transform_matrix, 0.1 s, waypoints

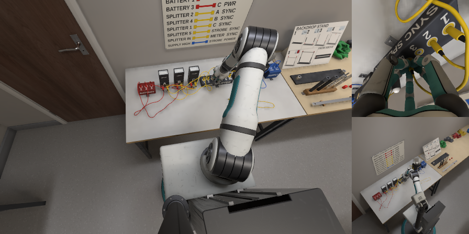R 699 -257 820, 41 -7 -91, 89 -16 42, 7, tips 0 -10 142, 10 -3 141, 9 8 142, -9 8 142, -9 -3 140. Base. Camera 3 176 1659, 44 -7 -90, -17 -99 0
matrix: 0.174 0.895 0.412 0.699 0.985 -0.160 -0.070 -0.257 0.003 0.418 -0.909 0.820; gripper: 0.007; thumb: 0.000 -0.010 0.142; index: 0.010 -0.003 0.141; middle: 0.009 0.008 0.142; ring: -0.009 0.008 0.142; little: -0.009 -0.003 0.140
base: 0.000 0.000 0.000

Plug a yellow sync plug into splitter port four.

matrix: 0.175 0.895 0.410 0.699 0.985 -0.158 -0.074 -0.257 -0.002 0.416 -0.909 0.821; gripper: 0.016; thumb: 0.000 0.009 0.127; index: -0.018 0.006 0.116; middle: -0.011 -0.016 0.116; ring: 0.012 -0.016 0.115; little: 0.018 0.006 0.116
base: 0.000 0.001 0.000
